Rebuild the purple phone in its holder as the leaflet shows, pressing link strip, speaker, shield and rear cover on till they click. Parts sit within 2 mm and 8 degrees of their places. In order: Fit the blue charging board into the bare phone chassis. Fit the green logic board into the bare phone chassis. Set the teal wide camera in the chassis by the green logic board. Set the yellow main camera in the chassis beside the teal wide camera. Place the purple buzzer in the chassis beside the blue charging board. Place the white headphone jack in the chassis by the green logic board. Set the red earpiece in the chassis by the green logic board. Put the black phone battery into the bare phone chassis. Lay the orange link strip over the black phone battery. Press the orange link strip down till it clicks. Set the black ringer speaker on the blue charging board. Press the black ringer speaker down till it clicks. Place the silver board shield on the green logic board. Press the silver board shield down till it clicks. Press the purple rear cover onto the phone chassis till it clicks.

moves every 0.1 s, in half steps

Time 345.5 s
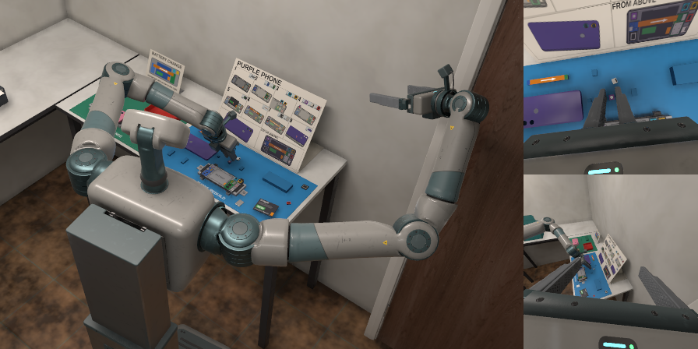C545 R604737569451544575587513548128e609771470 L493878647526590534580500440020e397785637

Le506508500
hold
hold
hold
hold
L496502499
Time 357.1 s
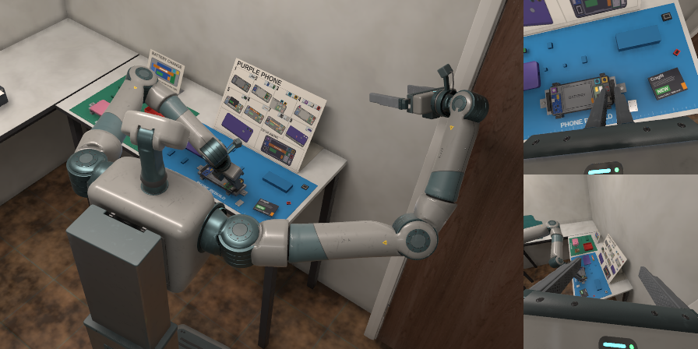C545 R604737569451544575587513548128e609772471 L500875608529590533575500434016e417786635

L597486474500546500503e553484489
L608492471499550498500e564484484
L612496470499552498500
L614498469499552498500
L614498469499552498500e572496475
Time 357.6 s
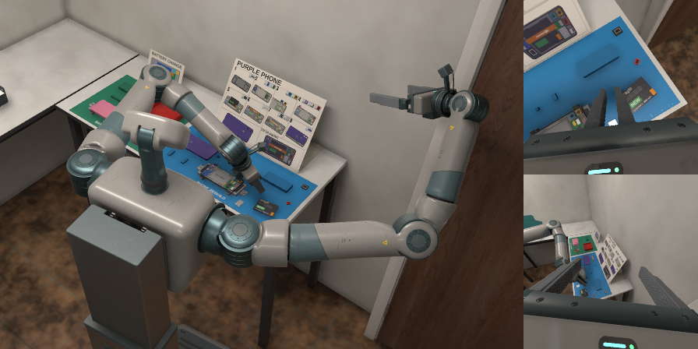C545 R604737569451544575587513548128e609772471 L523874603538590520547500412019e430783632

Re500502506 L612496470501550498500e574494474
L606498469501548498500e571496471
Re501498502 L592502473499544498500
L571514477499534498500
L544524487499524498500
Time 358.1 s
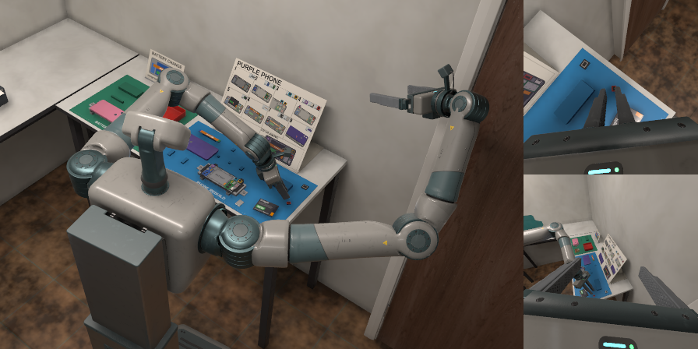C545 R604737569451544575587513548128e609772471 L545874597543590507515500401019e444782626

L521530492
L507528496
L499520498
L498512499
hold
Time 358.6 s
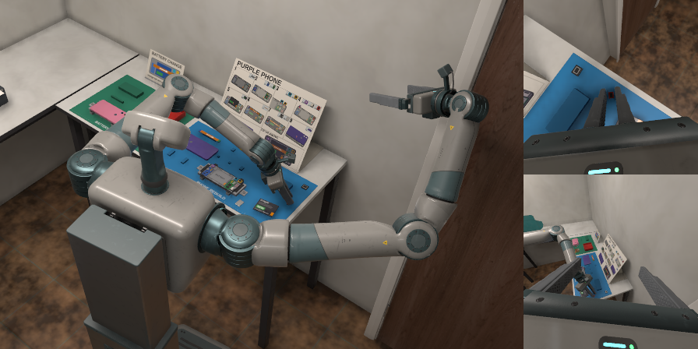C545 R604737569451544575587513548128e609772471 L548880596543590504509500400019e446787625

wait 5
L496496499
hold
hold
hold
L498502501
L498506501
L498510499
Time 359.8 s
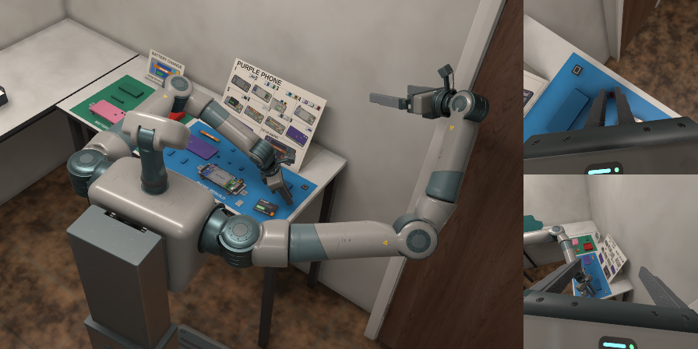C545 R604737569451544575587513548128e609772471 L548880596543590504510500400019e446787625

L498510499
L498508499
hold
hold
hold
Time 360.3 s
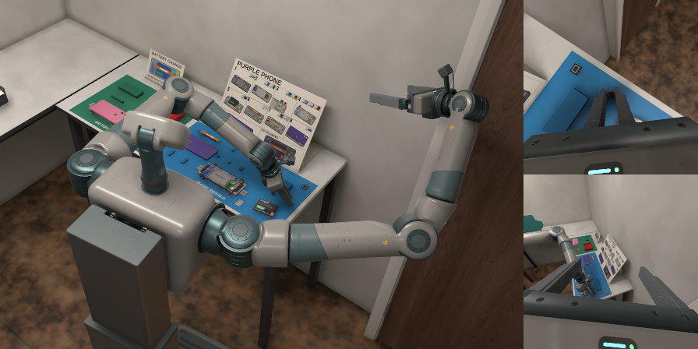C545 R604737569451544575587513548128e609772471 L548882596543590504510500400019e446788625

L498498499499500498490
hold
hold
hold
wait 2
L494486500500498500500
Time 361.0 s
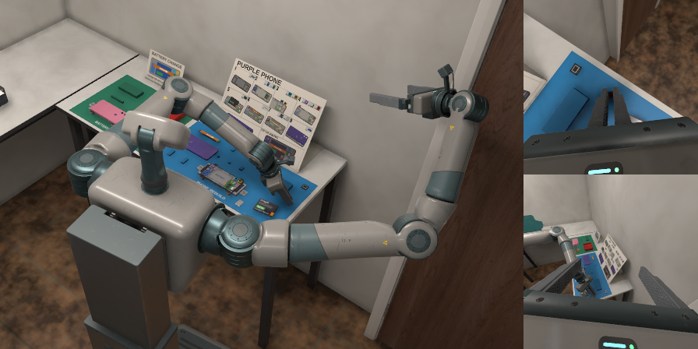C545 R604737569451544575587513548128e609772471 L548882596544590504510500400011e446789625

L485472504500492500500
L460456514500478500500
L432450524500462500500e461466517
L406458534500450500500e443472525
L390470538500446500500e436484525
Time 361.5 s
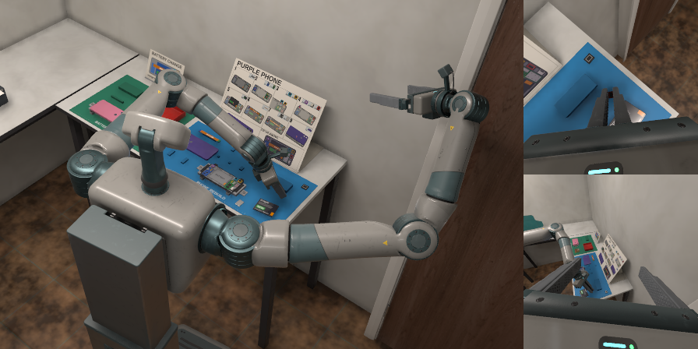C545 R604737569451544575587513548128e609772471 L538875599543590512528500404011e439783628

Re500496500 L381486541500444500500e431496526
L379494541501444502500e430502524
L377498544501444502500e429504523
L379500541501444502500e436512516
L390504536501448502500e442512515
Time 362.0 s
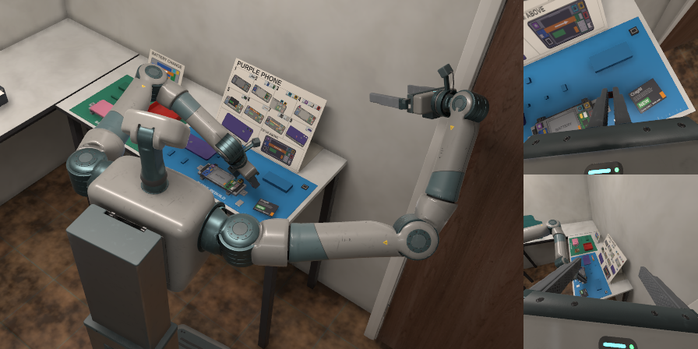C545 R604737569452544575587513548128e609771470 L513873609534590528564500423011e423783633

L405508532501456502500e451516512
L434512523500468500500e469514507
L458520512500480500500
L478520504
L492518500
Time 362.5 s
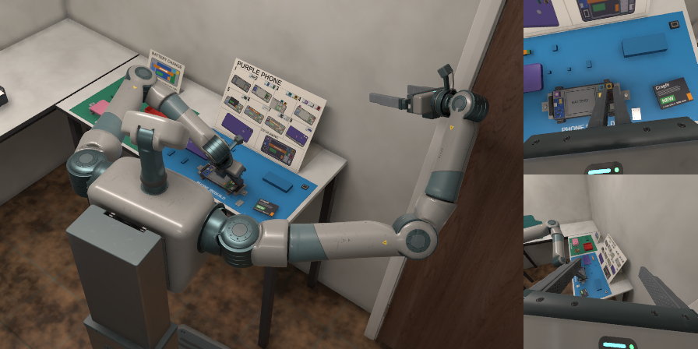C545 R604737569451544575587513548128e609771470 L500876613527590535580499440011e416787635

hold
L498504499501500502500
hold
hold
hold
